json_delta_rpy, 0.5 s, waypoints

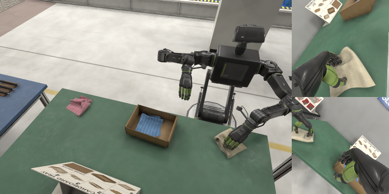R 462 -289 166, 25 5 -97, 95 17 26, 40, tips 15 19 125, 21 74 126, 4 74 126, -12 75 121, -27 77 109. L 613 22 16, 0 0 -100, -74 68 0, 53, tips 14 -16 124, 21 -82 125, 4 -86 125, -12 -84 121, -28 -86 109. Base. Camera 1293 -277 1014, -64 -22 -73, -31 95 -2

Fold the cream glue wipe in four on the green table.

{"right": {"position": {"x": 0.3, "y": -0.4, "z": -0.3}, "grip": 0.42, "thumb": {"thumb_x": -0.1, "thumb_y": 0.1, "thumb_z": 0.0}, "index": {"index_x": 0.6, "index_y": 0.0, "index_z": 0.1}, "middle": {"middle_x": 0.0, "middle_y": 0.1, "middle_z": 0.0}, "ring": {"ring_x": 0.0, "ring_y": 0.1, "ring_z": 0.0}, "little": {"little_x": -0.1, "little_y": -0.7, "little_z": -0.2}}, "left": {"position": {"x": -5.8, "y": 13.0, "z": -3.1}, "rotation": {"roll": 0.2, "pitch": 0.3, "yaw": 21.5}, "grip": 0.46, "thumb": {"thumb_x": 1.7, "thumb_y": -2.2, "thumb_z": 0.4}, "index": {"index_x": 0.0, "index_y": 5.0, "index_z": 0.0}, "middle": {"middle_x": 0.1, "middle_y": 8.5, "middle_z": 0.5}, "ring": {"ring_x": 0.0, "ring_y": 12.0, "ring_z": 0.0}, "little": {"little_x": 0.0, "little_y": 10.4, "little_z": 0.0}}, "base": {"forward": 0.2, "left": 0.0, "turn_left": 0.0}}
